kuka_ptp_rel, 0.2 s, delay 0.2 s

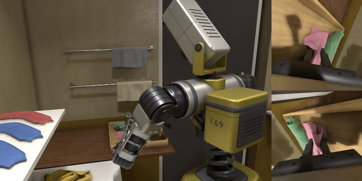R joints 79 16 -117 92 26 -69 30, 535 -58 36, 72 -7 -69, -67 23 -71, 25. L joints 30 11 -40 85 5 -62 -65, 587 67 39, 70 -13 -70, 66 -24 71, 26. Torso joints 467. Base. Camera -421 559 571, 85 -47 -23, -49 -87 -3

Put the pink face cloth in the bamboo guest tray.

R: PTP_REL {A1 0.57, A2 -0.04, A3 -0.04, A4 2.01, A5 0.27, A6 -1.66, A7 0.76}
R: GRIP(24.9)
L: PTP_REL {A1 -1.05, A2 1.03, A3 0.13, A4 3.03, A5 0.02, A6 -1.57, A7 0.27}
L: GRIP(26.3)
